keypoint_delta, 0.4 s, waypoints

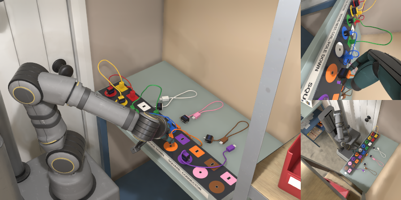R 71 895 881, 56 82 11, -15 -2 99, 11, tips 12 22 104, 13 54 105, 6 38 53. Base. Camera 1838, 1 65 76, 100 -1 0

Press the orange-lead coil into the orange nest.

R502509498497499513501499491t501515495i502486495m500500500 B500500500
